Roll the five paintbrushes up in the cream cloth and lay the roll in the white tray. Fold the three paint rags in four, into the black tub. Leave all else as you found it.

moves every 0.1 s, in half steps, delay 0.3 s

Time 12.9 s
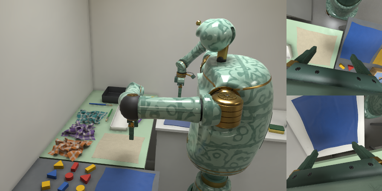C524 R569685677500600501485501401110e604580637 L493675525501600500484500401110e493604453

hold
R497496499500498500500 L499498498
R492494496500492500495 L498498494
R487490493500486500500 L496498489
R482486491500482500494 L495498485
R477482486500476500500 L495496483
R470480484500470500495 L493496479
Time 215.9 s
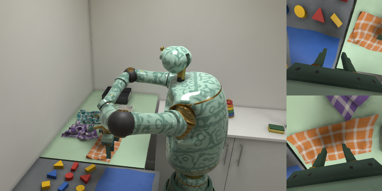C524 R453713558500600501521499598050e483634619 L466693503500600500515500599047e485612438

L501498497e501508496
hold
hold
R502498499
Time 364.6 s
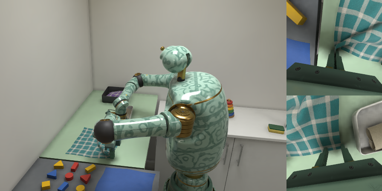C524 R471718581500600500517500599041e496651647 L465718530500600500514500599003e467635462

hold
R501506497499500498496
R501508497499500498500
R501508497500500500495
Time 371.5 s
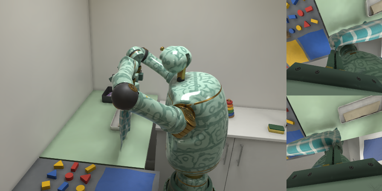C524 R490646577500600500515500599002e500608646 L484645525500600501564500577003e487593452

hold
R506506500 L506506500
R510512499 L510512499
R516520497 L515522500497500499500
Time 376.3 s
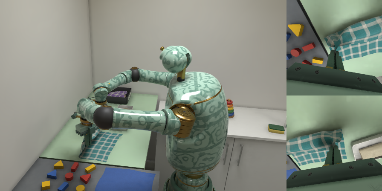C524 R445701583500600500520500598002e490639639 L436702532500600500569500573003e467625469

R547526489 L547526489500502500500
R541524491e507524508 L541524491e503504489
R536520493 L534520494
R530516495 L527516494
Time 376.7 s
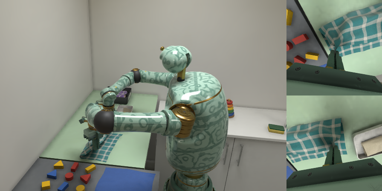C524 R455706580500600500521500598002e491642642 L445707530500600500569500572003e467626465

R522510495 L522512495
R513508496 L516508497
R508504498
L504500499
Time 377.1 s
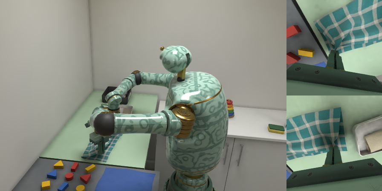C524 R462710579500600500521500598002e492646643 L452711528500600500569500572003e468627463

hold
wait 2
R509502501500502500500 L506502500498506501500
R518506503 L512506498499514503500
R523508501 L516508499501516502500
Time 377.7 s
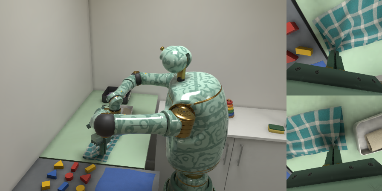C524 R463711579500600500521500598002e493646643 L453712528500600500569499572003e468628462

R524510497 L520508496500516500500
R523510495 L517510495500514500500
R523510495 L516510497500512500500
R517510495 L510510499
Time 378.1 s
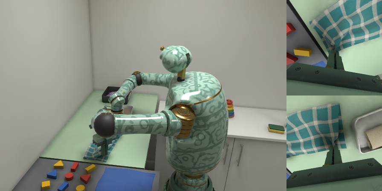C524 R466712579500600500522500598002e493647645 L456713528499600500575500566003e468628462

R508512498 L506510498
R501512497 L502510499
R499512496 L500510500
R498510494 L500508500
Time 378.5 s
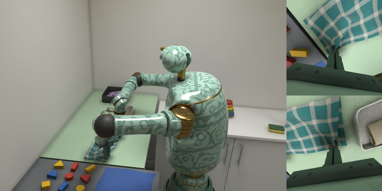C524 R470715578500600500522500598002e494649645 L458715527500600500580500561003e468629462

R497508497500500500510 L500506500500502500510
R500504500500500500507 L500502500500502500506
R502500506500500500505 L499500498500500500504
R503500510
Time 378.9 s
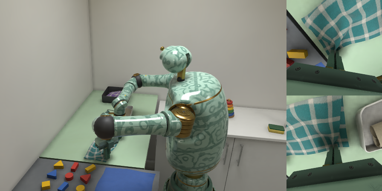C524 R470717577500600500522500598008e494651644 L458717527500600500580500561008e468630462

R504500511500500500510 L501500497500500500511
R504500511 L501500497
R504500511500500500510 L501498497500500500510
R504500513 L499498498
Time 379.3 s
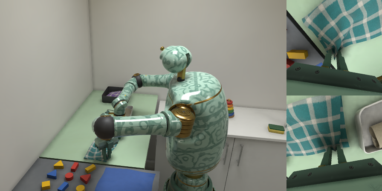C524 R470718578500600500522500598027e494651645 L458718527500600500580500560027e468631462

R504500513502500499508 L499498498500500500509
R504500511 L499498498
R503498510 L501494496
R502494508 L501490496
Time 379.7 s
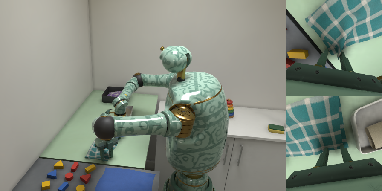C524 R470718581500600500522500598045e495651647 L458718526500600500580500560047e468630461

R502490506 L501486497
R501480502 L499478498
R500470500 L501470496
R499460498 L501464496
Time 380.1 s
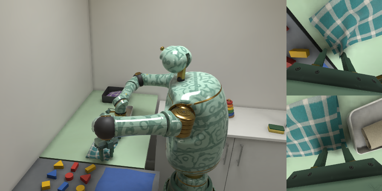C524 R471717583500600500522499598045e496650648 L458716526500600500580500560046e468630461

R497456499 L501464496
R497470499 L501476497
R500490500
hold
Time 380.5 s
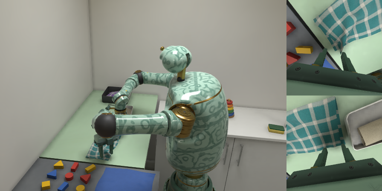C524 R470711583500600501522499598045e496647649 L458710525500600500580500560046e469627459

L500500500
R499498498 L501498497
R496498493 L502494493500496500500
R489496485500500500503 L503488484501494502500
R481496474498498501500 L504482474501490502500
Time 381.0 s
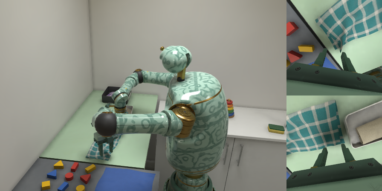C524 R470708583500600501522499598045e496645649 L458708525500600500580500560046e470625458

R475494466 L506476465500486500500
R468492458500498500500 L507470456499482498500
R462492451501498502500 L508466447500480500500
R461494449501498502500 L509464443500478500500
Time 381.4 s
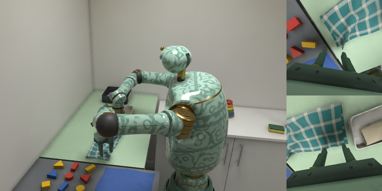C524 R467708579500600500521500598048e494645646 L458705521499600500576501564046e471624455

R464498451 L514464443500476500500
R466504458498498501500 L518466444499476498500
R470510465 L521468445499476498500
R476516470e496506480 L522468445500476500500e548488451
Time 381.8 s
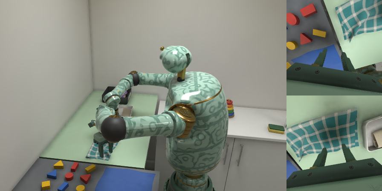C524 R459707569500600500520499598048e488644636 L460698510499600500566500575046e478621444

R480522475e492516469 L523470447498478501500
R484528482 L522474455497478499500
R491532490 L516480465499480498500
R497528497 L512486477500486500500
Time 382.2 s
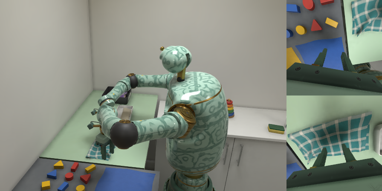C524 R453709562500600499519501598048e485645627 L464692498499600501552500586046e487619432

R500522500 L508488485500490500500
R502512499 L506492492
L503498497497498499500
hold
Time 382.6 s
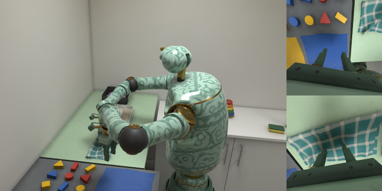C524 R451715560500600500519500598048e485649623 L467688491499600500541500591046e495619425

hold
R501500502
R501506502
R500510500
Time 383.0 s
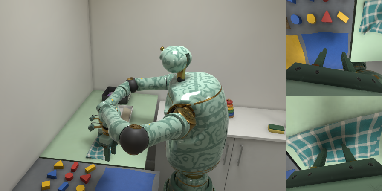C524 R451717560500600500519500598048e485650622 L467687491500600499539501592046e496619425

R500512500
R500508500
R502510499
hold
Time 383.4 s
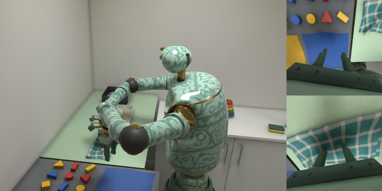C524 R451718560500600500519500598048e485651622 L467687491500600499539501592046e496619425

R502508499
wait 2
R501506502500500500497
hold
R501508502500500500490
R501508504500500500490
R501506504500500500490
R502506506
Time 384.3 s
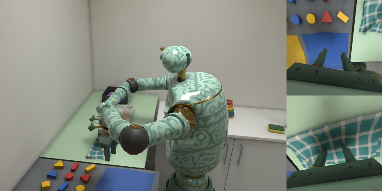C524 R451718560500600500519500598048e485651622 L467687491500600499539501592046e496619425

R502508506500500500492
hold
R503506503500500500496
R502508506
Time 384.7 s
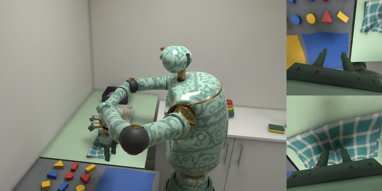C524 R451718560500600500519500598035e485651623 L467687490500600499539501592046e496619425

R501508504500500500494
hold
R503506503499500498496
R504508505
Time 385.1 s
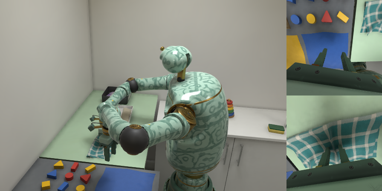C524 R451718561499600500519501598027e485651624 L467687491500600499539501592046e496619425

R502508506500500500494
hold
R501508504502500499495
R502508506
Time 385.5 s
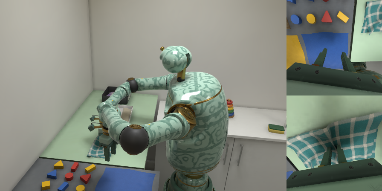C524 R451718561500600499519501598018e485651624 L467687491500600499539501592046e496619425

R502508506502500499497
R502508506
R504508505
R502506506
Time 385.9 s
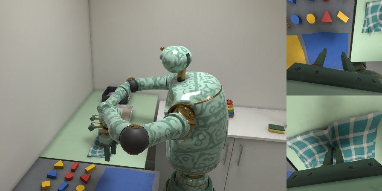C524 R451718562500600500519500598005e486651624 L467687490500600499539501592046e496619425

R502508506
hold
hold
R503506503
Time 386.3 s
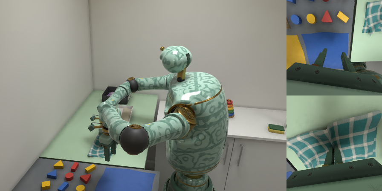C524 R452718562499600500519500598004e486651625 L467687491500600499539501592046e496619425

hold
hold
R501508502
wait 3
R501502502500500500497
R501506502
hold
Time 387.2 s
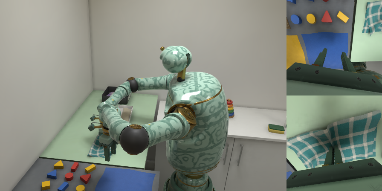C524 R452718563500600500519500598004e486651625 L467687491500600499539501592046e496619425

R503504501
hold
hold
hold
R501500502499498498510
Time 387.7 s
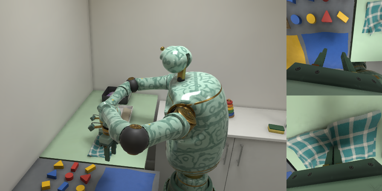C524 R452718563499600500519500598002e486651625 L467687491500600499539501592046e496619425

R503498501501498497524
R500496500
R501494497500500500517
R502494499
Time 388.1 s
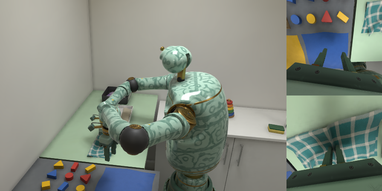C524 R452718563500600500518500598026e486651625 L467687491500600499539501592046e496619425

R502496499500500500507
R500500500
hold
hold
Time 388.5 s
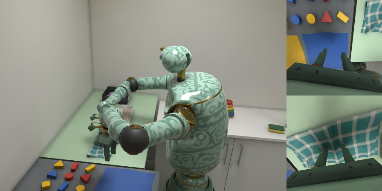C524 R452717563500600500518500598050e486650625 L467687491500600499539501592046e496619425

hold
R502504499
R502510499
R500512500
R500510500
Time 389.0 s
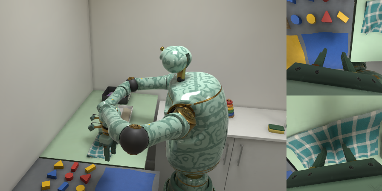C524 R452718563501600500518500598050e486650625 L467687491500600499539501592046e496619425

hold
hold
R501508502
hold
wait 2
